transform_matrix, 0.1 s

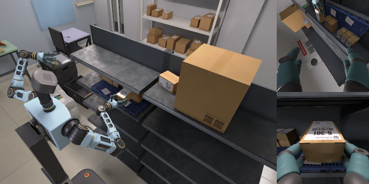R 559 -91 184, 99 0 -14, 0 -100 0, 82, tips 18 -49 131, 19 50 132, -19 50 132, -19 -49 131. L 362 436 443, 71 -66 -25, 24 56 -79, 112, tips 18 66 131, 19 -66 131, -19 -66 131, -19 66 131. Base. Camera -166 -858 1161, 59 48 -65, 64 -77 1
right matrix: 0.140 0.001 0.990 0.559 -0.002 -1.000 0.002 -0.091 0.990 -0.002 -0.140 0.184; gripper: 0.082; thumb: 0.018 -0.049 0.131; index: 0.019 0.050 0.132; middle: -0.019 0.050 0.132; ring: -0.019 -0.049 0.131
left matrix: -0.664 0.239 0.709 0.362 -0.501 0.562 -0.658 0.436 -0.556 -0.792 -0.254 0.443; gripper: 0.112; thumb: 0.018 0.066 0.131; index: 0.019 -0.066 0.131; middle: -0.019 -0.066 0.131; ring: -0.019 0.066 0.131
base: 0.000 0.000 0.000

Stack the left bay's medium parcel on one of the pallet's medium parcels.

right matrix: 0.137 0.001 0.991 0.596 -0.002 -1.000 0.002 -0.092 0.991 -0.002 -0.137 0.183; gripper: 0.068; thumb: 0.018 -0.034 0.132; index: 0.020 0.025 0.131; middle: -0.018 0.025 0.132; ring: -0.018 -0.026 0.130
left matrix: -0.664 0.239 0.709 0.361 -0.501 0.563 -0.658 0.436 -0.556 -0.792 -0.254 0.444; middle: -0.019 -0.067 0.131
